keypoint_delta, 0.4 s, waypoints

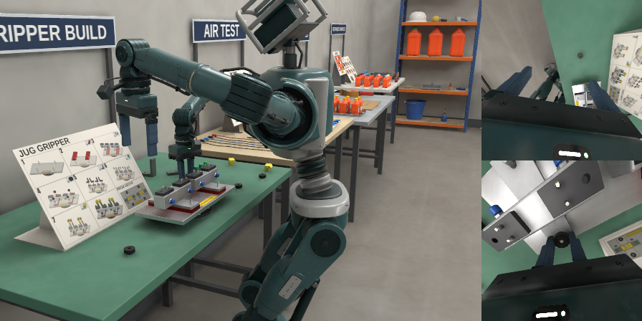R -188 499 1565, 1 100 -1, -68 0 -74, 28. L -235 262 1064, 0 100 0, -65 0 76, 110. Base. Camera 578, 0 27 96, 100 0 0

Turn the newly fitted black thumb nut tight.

R500500499488500464513500539 L500500500
